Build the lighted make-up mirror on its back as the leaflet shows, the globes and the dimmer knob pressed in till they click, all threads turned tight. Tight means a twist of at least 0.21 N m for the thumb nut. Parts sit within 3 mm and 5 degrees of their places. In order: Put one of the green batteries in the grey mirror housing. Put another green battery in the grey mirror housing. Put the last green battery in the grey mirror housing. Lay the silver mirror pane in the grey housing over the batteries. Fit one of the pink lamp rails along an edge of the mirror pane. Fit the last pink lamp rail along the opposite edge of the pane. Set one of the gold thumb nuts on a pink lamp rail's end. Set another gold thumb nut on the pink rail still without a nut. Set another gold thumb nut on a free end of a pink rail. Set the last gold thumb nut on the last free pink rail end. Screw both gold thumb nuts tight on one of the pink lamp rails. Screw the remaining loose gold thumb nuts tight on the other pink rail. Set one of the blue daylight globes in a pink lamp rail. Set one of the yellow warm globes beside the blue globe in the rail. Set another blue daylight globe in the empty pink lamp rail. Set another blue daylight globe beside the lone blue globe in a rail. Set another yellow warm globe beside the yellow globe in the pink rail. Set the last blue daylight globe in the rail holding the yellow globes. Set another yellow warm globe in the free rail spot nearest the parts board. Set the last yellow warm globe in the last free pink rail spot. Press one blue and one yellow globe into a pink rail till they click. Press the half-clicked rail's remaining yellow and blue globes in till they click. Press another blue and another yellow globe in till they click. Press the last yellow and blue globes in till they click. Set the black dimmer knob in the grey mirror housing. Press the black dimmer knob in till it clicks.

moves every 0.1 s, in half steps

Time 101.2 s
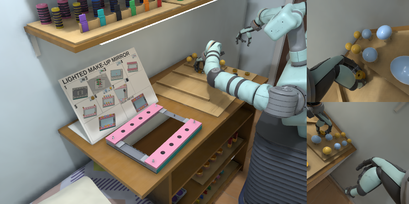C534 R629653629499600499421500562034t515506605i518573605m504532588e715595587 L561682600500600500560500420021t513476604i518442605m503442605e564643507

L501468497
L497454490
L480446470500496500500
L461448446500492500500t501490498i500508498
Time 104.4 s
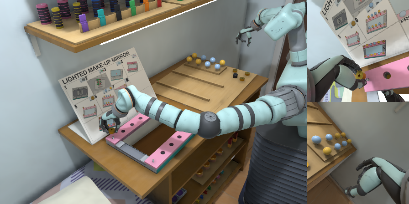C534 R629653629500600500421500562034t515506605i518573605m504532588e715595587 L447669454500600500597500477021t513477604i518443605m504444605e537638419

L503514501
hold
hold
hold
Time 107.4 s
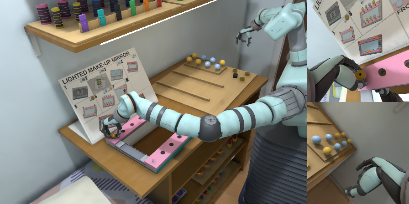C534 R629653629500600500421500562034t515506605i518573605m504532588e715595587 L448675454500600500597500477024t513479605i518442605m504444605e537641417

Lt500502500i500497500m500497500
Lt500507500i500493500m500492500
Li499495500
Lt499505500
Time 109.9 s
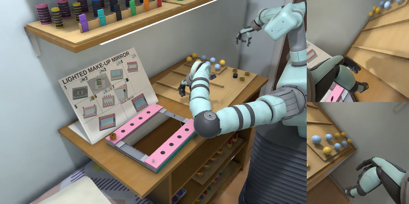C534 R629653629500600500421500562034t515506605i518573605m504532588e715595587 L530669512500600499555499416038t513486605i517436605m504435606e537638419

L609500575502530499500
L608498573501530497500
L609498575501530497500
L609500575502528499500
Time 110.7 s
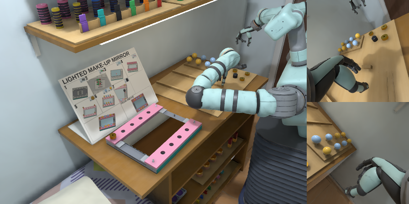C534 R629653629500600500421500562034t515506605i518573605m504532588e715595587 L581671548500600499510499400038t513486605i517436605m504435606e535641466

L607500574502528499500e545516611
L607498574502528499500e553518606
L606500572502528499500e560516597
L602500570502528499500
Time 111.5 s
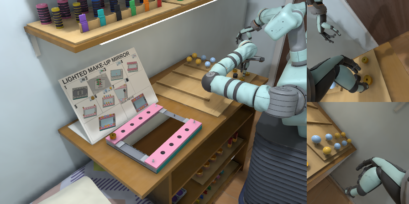C534 R629653629500600499421500562034t515506605i518573605m504532588e715595587 L616673572500600499478499402038t513486605i517436605m504435606e557645501

L503498501
hold
hold
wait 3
L497498495
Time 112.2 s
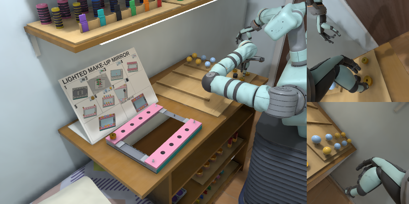C534 R629653629499600499421500562034t515506605i518573605m504532588e715595587 L616673572500600500478500403038t513486605i517436605m504435606e557645501

hold
hold
hold
L500516496
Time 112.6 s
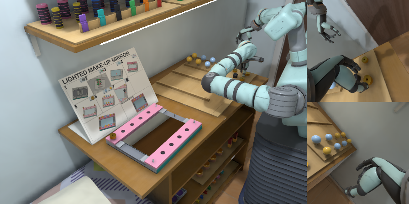C534 R629653629499600499421500562034t515506605i518573605m504532588e715595587 L616673572500600500478500403038t513486605i517436605m504435606e556645501

L499534494
L500536496
L501532497
L501518497
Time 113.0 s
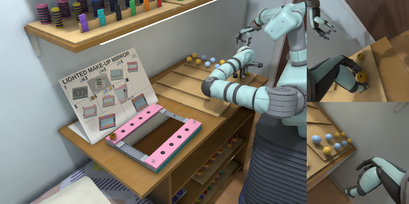C534 R629653629500600499421500562034t515506605i518573605m504532588e715595587 L615681572500600500478500403038t513486605i517436605m504435606e556651499

hold
hold
Lt500497500i500503500m500503500
L501498497t500491500i500508500m500509500
Lt500495500i500505500m500504500
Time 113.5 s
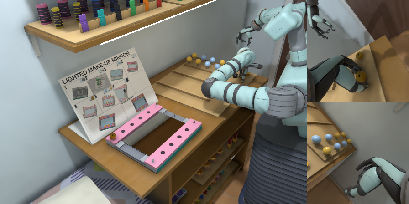C534 R629653629499600499421500562034t515506605i518573605m504532588e715595587 L615682572500600500478500403033t513484605i517439605m504438606e556652499

Lt500494499i500504499m500502499
Lt500499500i500502500m500503500
Lt500496500i500505500m500505500
Lt500501500i500499500
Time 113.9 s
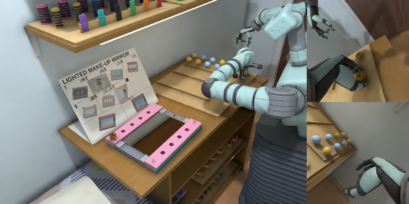C534 R629653629499600499421500562034t515506605i518573605m504532588e715595587 L615683572500600500478500403024t513480605i517442605m504443606e556652499

Lt500498500i500501500m500501500
Lt501491498i500504499m500501499
Lt501484496i500509498m500503498
L501496497t501488497i500507498m500503498
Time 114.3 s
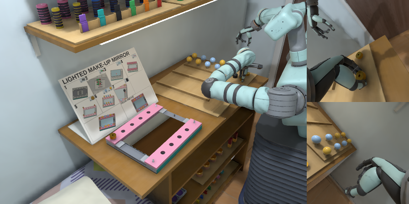C534 R629653629499600499421500562034t515506605i518573605m504532588e715595587 L615683572500600500478500403022t513478604i518443605m504443605e556652499

L501492497t501488497i500508498m500505498
L501486497
L501468497i499509498
L498452492500502500500t501488497
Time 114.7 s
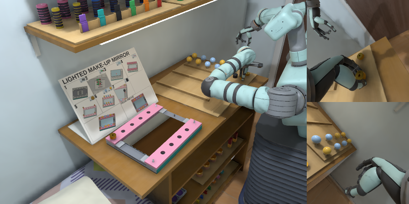C534 R629653629499600499421500562034t515506605i518573605m504532588e715595587 L615679572500600500478500403022t513478604i518443605m504444605e556649500

L480446470500504500500
L456448445500506500500t501487497e455484455
L433466419500508500500t501485496i500510497m500505499
L421486403500508500500t501484495i500511496
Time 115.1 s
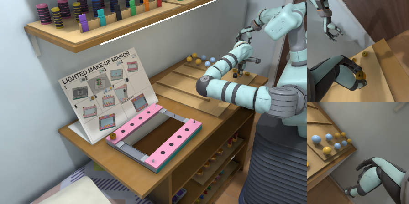C534 R629653629499600499421500562034t515506605i518573605m504532588e715595587 L606670561500600500473500404021t513478604i517443605m504444605e547645490

L417494396500508500500
L414496395498508501500i500511497m500505498e447518376
L416496394498506501500e459518368
L417496396497504499500e471512361
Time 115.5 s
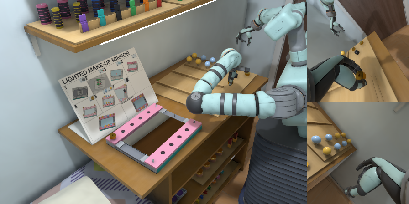C534 R629653629499600499421500562034t515506605i518573605m504532588e715595587 L588669538500600501468501405021t512478604i518444605m503444605e535649462

L415496397e485506358
L414496395498502501500e501500353
L416496394498500501500e516494351
L416496394e531486356
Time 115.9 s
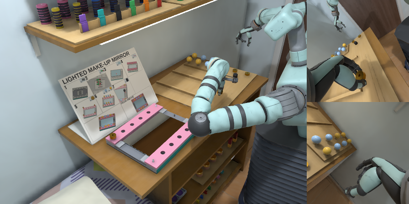C534 R629653629499600499421500562034t515506605i518573605m504532588e715595587 L571669518500600501467501406021t512478604i518444605m503444605e534649429

L414496395498496501500e544480362
L414496395498494501500e555470374
L414496395498494501500e564458388
L416496394498492501500e566456407
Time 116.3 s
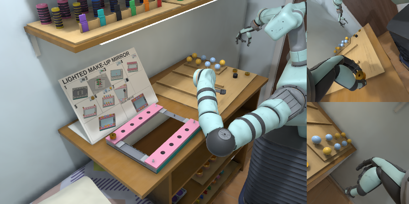C534 R629653629499600499421500562034t515506605i518573605m504532588e715595587 L550668493500600501471501404021t512478604i518444605m503444605e547642400

L417496396497490499500e563464423
L415496397497490499500e552486443
L416496394497490502500e539516460
L416496394497486502500
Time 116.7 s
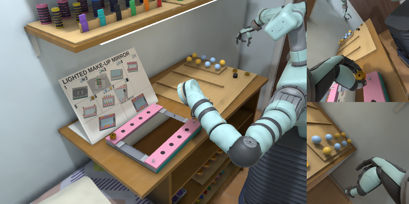C534 R629653629499600499421500562034t515506605i518573605m504532588e715595587 L531667470501600501478501403021t512478604i518444605m503444605e559640387

L416496394498484501500
L416496394498484501500
L417496396497482502500
L417496396497480502500
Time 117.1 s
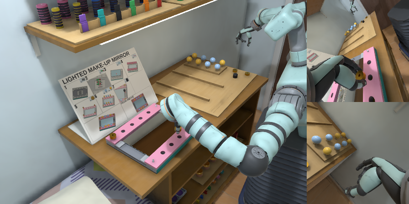C534 R629653629499600499421500562034t515506605i518573605m504532588e715595587 L512667447500600501490501401021t512478604i518444605m503444605e563644383

L416496394498478501500
L419496395497476499500
L426500407496478500500
L440506422497482502500
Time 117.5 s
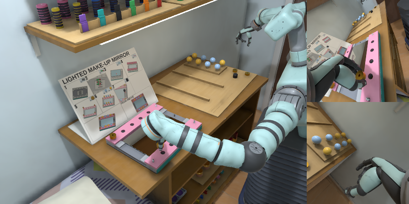C534 R629653628499600500421500562034t515506605i518573605m504532588e715595587 L494667426501600501506501400021t512478604i518444605m503444605e560641385

L464516451497488502500
L488524479
L499516494
hold
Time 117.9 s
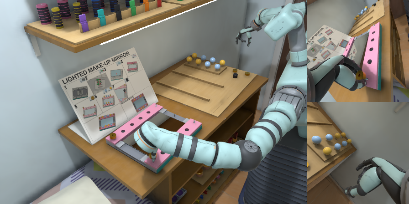C534 R629653628500600500421500562034t515506605i518573605m504532588e715595587 L489671419501600500511500401021t512478604i518444605m503444605e559642387

hold
L504498500
hold
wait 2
Lt503484495
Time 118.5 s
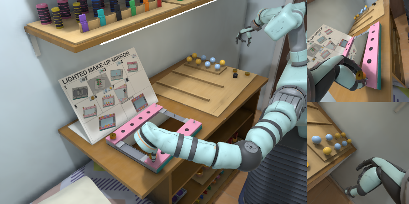C534 R629653628500600500421500562034t515506605i518573605m504532588e715595587 L489672419500600500511500401021t512478604i518444605m503444605e559642387

hold
L505494501
L507494503
hold
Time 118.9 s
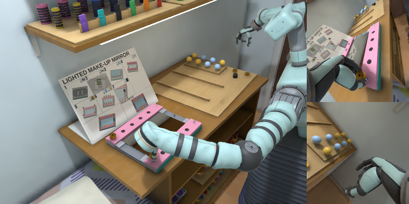C534 R629653628500600500421500562034t515506605i518573605m504532588e715595587 L489671420500600500511500401021t514477604i518443605m503444605e559642386

hold
L503502498
L502508496t501485495i498512496
L501508497
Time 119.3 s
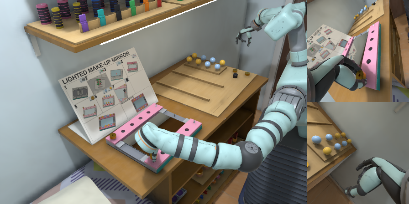C534 R629653628500600500421500562034t515506605i518573605m504532588e715595587 L489673419500600500511500401021t514477604i518443605m503444605e559643386

L502506499
L504506500
L504506500
L503504501
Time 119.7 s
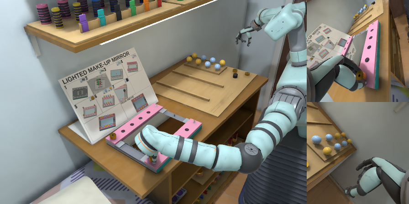C534 R629653628500600500421500562034t515506605i518573605m504532588e715595587 L489675419500600500511500401021t514478604i516444605m503445605e559644386

Lt500484496i501511497
hold
hold
hold
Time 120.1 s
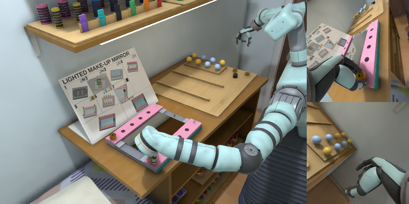C534 R629653628500600500421500562034t515506605i518573605m504532588e715595587 L489675419500600500512500401021t513478604i518444605m503445605e559644386

Lt500492498i499505498m500502499
Lt501500500i499500500m500501500
Lt500501500i500499500m500499500
Lt500502500i500498500m500498500
Lt500502500i500498500m500497500
Lt500502500i500497500m500497500
Lt500505500i500495500m500494500
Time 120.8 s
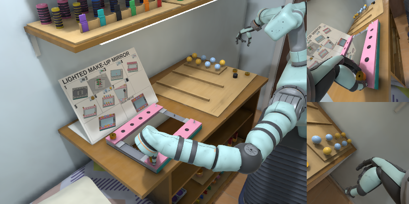C534 R629653628500600500421500562034t515506605i518573605m504532588e715595587 L489675419500600500511500401028t513482605i517440605m503441605e559644386

Lt500504500
hold
hold
L504488500m500499500
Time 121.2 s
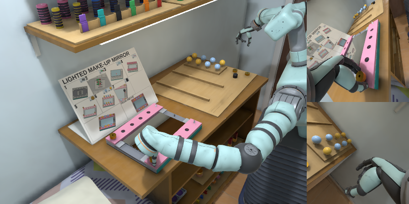C534 R629653628500600500421500562034t515506605i518573605m504532588e715595587 L489675419500600500511500401035t513485604i517437605m503437605e559644386

L504474500
L504466500
L502464499
L502472499
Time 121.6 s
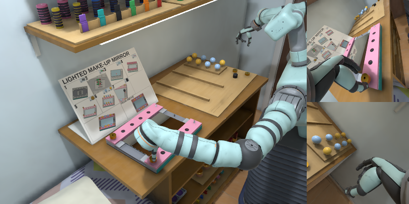C534 R629653628500600500421500562034t515506605i518573605m504532588e715595587 L489668419500600500511500401036t513485604i517437605m503436605e559641387

hold
hold
L504496500
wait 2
B500496495
